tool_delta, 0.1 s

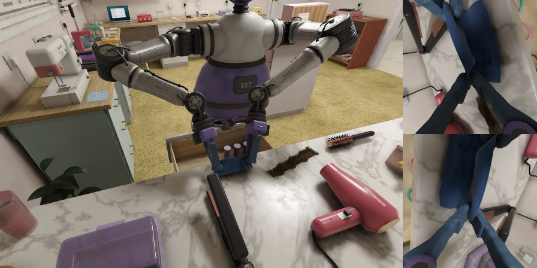R 33 474 444, 29 74 -60, 21 -67 -72, 2. L 148 474 472, -18 68 -71, -15 69 71, 2. Camera 694, -2 61 79, 100 3 0

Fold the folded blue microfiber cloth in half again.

R503490495495499500498 L500508495503500502501
